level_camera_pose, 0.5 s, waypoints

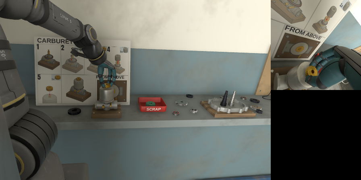R -103 241 666, -1 100 0, 64 1 77, 19, tips 13 23 104, 21 55 106, 5 55 105. Base. Camera 376, 2 36 93, 100 -6 0
R474560416499600500564501577019t500500500i500500500m500500500 B500500500

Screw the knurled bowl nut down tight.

R474561416500600500594500466005t502516495i498490497m501493497
